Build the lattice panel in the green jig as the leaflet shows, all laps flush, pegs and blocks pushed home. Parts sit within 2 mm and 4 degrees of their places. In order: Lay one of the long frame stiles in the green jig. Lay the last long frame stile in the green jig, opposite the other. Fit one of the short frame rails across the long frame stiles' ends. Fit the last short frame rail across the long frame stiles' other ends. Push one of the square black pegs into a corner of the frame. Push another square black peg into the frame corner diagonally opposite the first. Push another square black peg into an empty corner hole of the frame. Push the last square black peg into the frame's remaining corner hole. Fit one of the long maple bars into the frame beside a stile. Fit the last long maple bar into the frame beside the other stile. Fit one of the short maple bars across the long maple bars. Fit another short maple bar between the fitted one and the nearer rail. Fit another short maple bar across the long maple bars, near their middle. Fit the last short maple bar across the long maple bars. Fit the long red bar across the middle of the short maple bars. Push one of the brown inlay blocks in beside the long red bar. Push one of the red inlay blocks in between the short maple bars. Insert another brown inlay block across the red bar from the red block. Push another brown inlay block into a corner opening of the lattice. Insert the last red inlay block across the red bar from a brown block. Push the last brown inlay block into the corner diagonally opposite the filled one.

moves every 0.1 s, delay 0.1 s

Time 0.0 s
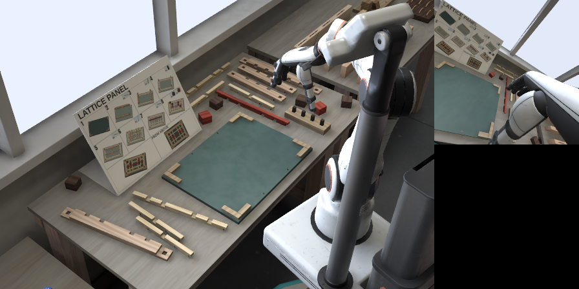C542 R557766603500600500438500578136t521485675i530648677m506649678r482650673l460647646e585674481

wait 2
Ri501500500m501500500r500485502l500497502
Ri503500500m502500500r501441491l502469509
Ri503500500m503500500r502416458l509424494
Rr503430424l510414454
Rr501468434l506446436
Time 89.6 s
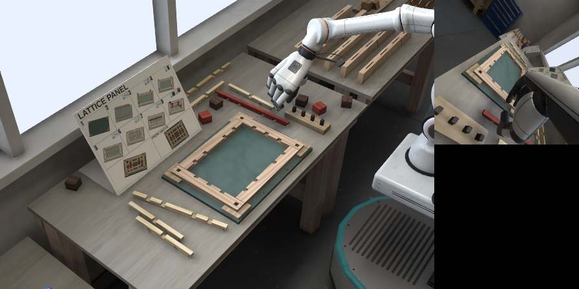C542 R557811646480597515437499423012t524542655i525589657m509562605r486557594l470555584e673714618

R510501511503500504500t501504498i501494498m500500497r500500497l500501498
R510501511503500504500t500501500i500498500m499500500r501500500l501500500
R511501511503500503500t501504499i501497499m500500499r500500498l501500499
R510501511503500503500t500500501i500503501m500500502r500500502l500500502
R508502510503500503500l500500501
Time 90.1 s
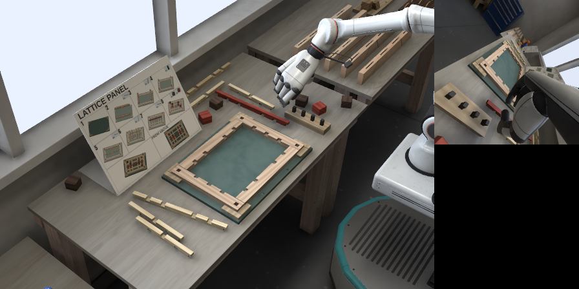C542 R562812652474594520437499423007t525546653i526586656m509561604r486557592l470555583e678714617

R508503508503500502500i499503501r500500501
R507503507502500502500
R506503506502500502500
R506504506502500502500
R506504506502500501500
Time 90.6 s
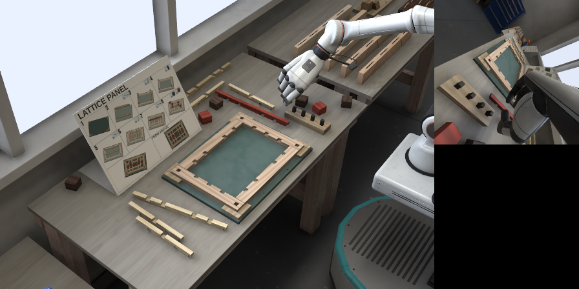C542 R565813656469592524437499422009t525545654i525589657m509561605r486557594l470555585e680713615

R505504505502500501500
R504502504
R503502503501500501500
R502502502
R501503501
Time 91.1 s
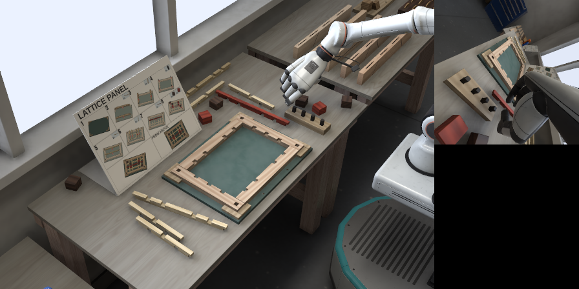C542 R567815659467591526437500422009t525545654i525589657m509561605r486557594l470555585e681713615

R501502500
R502502500
R502502501500500501500
hold
hold
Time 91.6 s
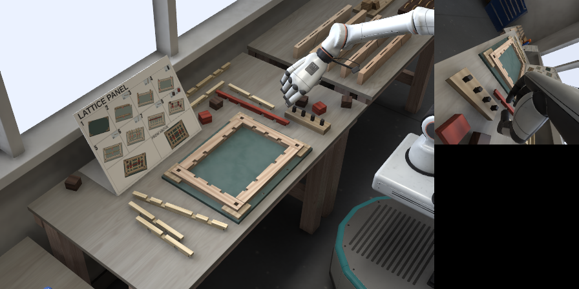C542 R567817659467591526437499422009t525545654i525589657m509561605r486557594l470555585e681713615

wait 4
R500505500
R500511500500501500500
R500517500
R500518500
R500515500
